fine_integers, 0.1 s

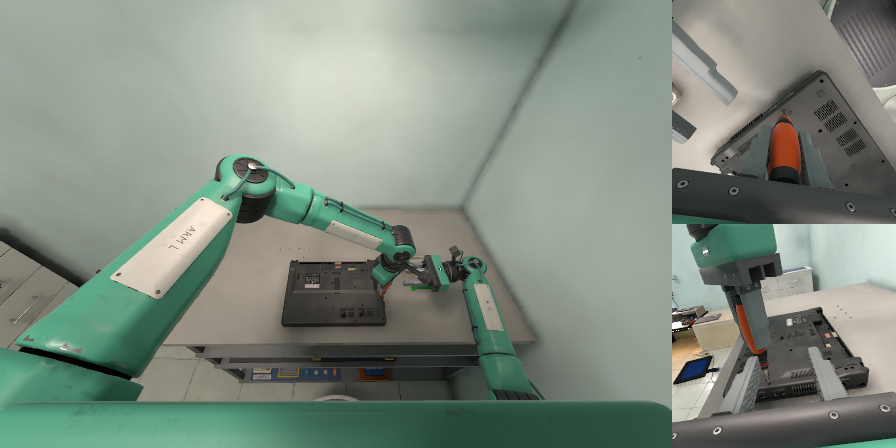R 525 -229 119, 0 99 -12, 100 0 0, 50. L 486 -156 123, 0 1 -100, -65 76 0, 26. Base. Head 0 46. Camera 134 -2 764, 70 0 -72, 0 -100 0
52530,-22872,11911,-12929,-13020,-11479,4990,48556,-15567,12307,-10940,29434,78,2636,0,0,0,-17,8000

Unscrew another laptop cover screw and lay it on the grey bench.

52567,-22876,11823,-12936,-13001,-11461,4990,48658,-15559,11808,-16495,26771,-24,0,-13,-13,0,-11,8006
